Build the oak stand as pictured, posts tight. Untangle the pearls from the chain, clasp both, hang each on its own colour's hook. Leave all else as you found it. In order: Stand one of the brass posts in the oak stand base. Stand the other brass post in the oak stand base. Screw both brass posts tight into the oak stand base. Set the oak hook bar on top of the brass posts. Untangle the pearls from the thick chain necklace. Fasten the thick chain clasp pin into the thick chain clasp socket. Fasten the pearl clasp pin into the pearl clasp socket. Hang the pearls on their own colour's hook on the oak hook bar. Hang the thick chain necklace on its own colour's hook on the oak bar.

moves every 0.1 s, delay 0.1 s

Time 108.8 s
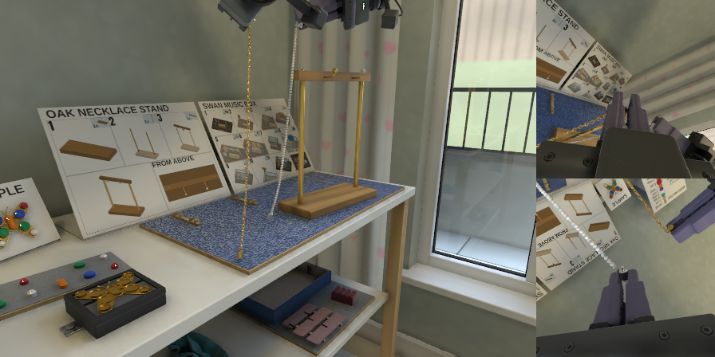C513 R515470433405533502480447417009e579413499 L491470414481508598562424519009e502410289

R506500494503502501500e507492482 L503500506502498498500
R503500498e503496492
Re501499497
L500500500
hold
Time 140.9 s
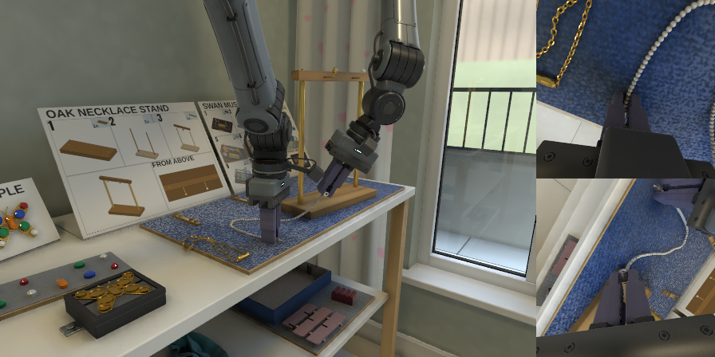C513 R531556444450586510414452485009e569427469 L501574422500600500538500592009e484456359

R496498501499501503500 L500486500500499499500
R493498501500501504500 L499482500500496499500
R491498501500502504500 L499481502499492499500
R490497502499503505500 L499484503498488498500
R491497503499502505500 L499487504497485497500
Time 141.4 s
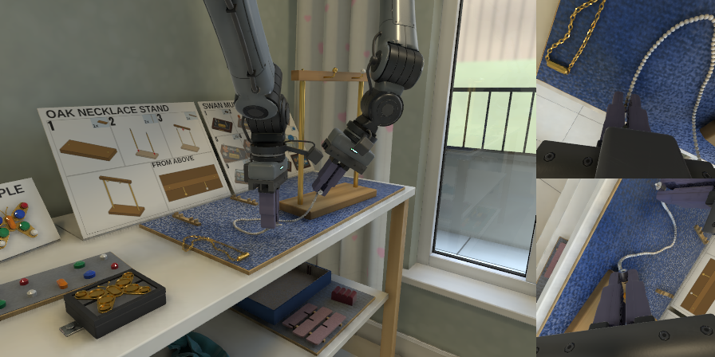C513 R527555445445583511416446488009e568428469 L501566422502600499530500595009e484455353

R491497502499502505500 L499489504497483496500
R490497501499502505500 L498489504498483496500e511499498
R490497501500502505500 L498489504497483497500e510499499
R490496502500502505500 L498490504497483497500
R491496502499502505500 L499490505498483496500
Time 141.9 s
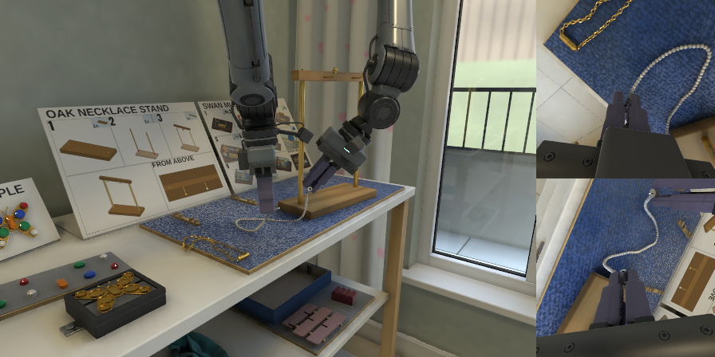C513 R522553446438577512422438492009e567429468 L500559425510599496498505600009e491455351

R491497502499502505500 L499489505498483496500
R490497502499502506500 L498489505497483497500
R491497502499502505500 L498489505497483497500
R491497502500502505500 L498490505497483497500
R489497502499502505500 L498491504497483497500
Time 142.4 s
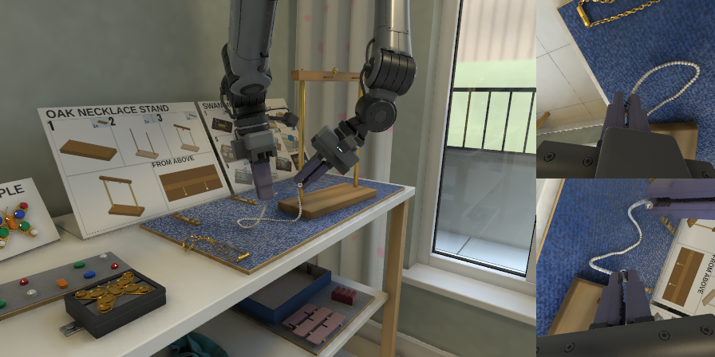C513 R517552447431571513428431496009e566430467 L499553427518598496466510593009e500454352

R489497501499502505500 L498493504496483497500
R489497502499502505500 L499495505496483498500
R487498503498502505500 L498497504495483499500
R486498503498502504500 L498498504495483499500
R486497503498502504500 L498498505494484498500
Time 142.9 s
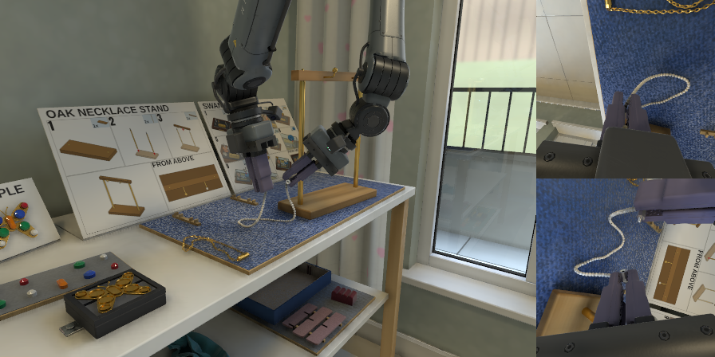C513 R510550448425565514435424501009e564431466 L498550429524597495438519576008e507453356

R487497502498502505500e495505502 L499498505494484498500
R487498503498502505500 L498498505495483499500
R487498502498502505500 L498498504495483499500
R486497502498503504500 L498498504495484499500
R487498502498503504500 L498498505494484499500
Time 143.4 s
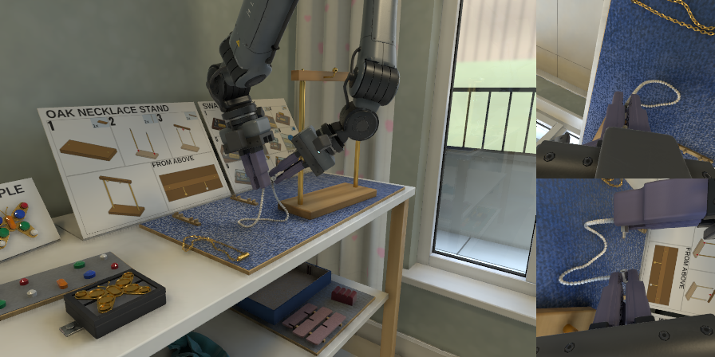C513 R502549449420558515442419507009e561434466 L497549432529595494418528550008e511452362

R489498501498502504500 L498498505494483498500
R492498499499501503500 L498498506495484498500
R495499498 L500499506496487499500
R497500497 L500499506497491500500e499500505
R498500497 L500499506498494500500e498500503
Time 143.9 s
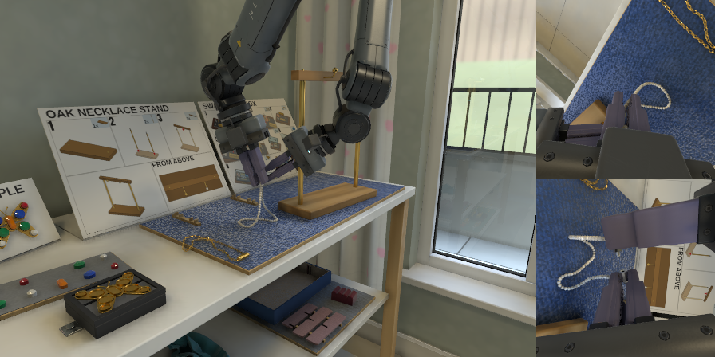C513 R498548449418554516446416510009e559435464 L497548435534594493408534521008e513451369

R499500498 L499499504
L500500502
R501500500
L500500500
hold
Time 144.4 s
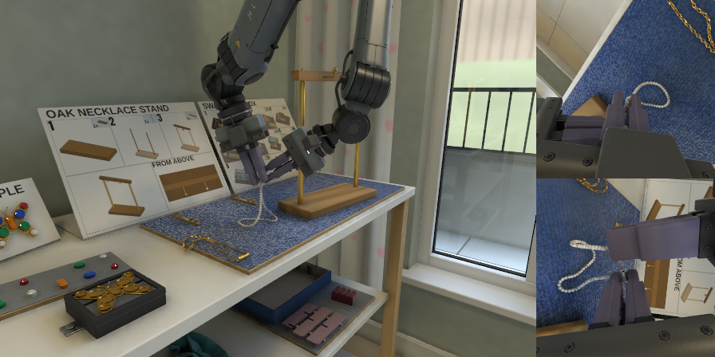C513 R497548449418554516446416510009e559435464 L497548437534594494408534518008e512451370

hold
hold
hold
hold
hold
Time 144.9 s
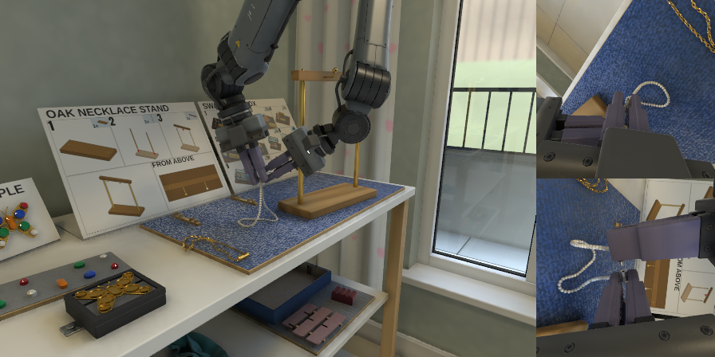C513 R497548449418554516446416510009e559435464 L497548437534594494408534518008e512451370

hold
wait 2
R500500499499500501500
R500500498 L501501501
R499500498 L501501503
R499500497 L500500504
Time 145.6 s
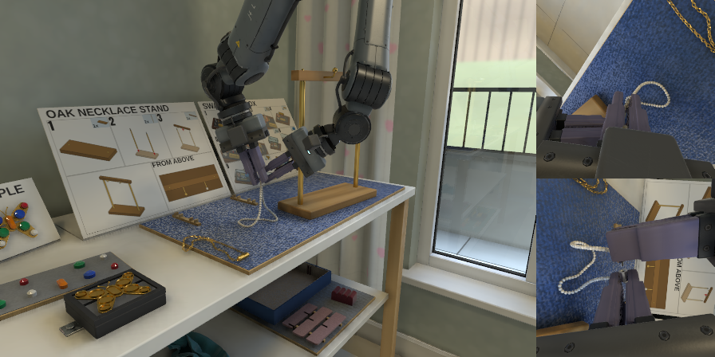C513 R497548448417554516447416511009e559435464 L497548437534594493408534518008e512451370

R499500496 L500500504
R499500494 L501500504
R498500493 L501500506
R498500493 L501500506
R498499491 L501499507
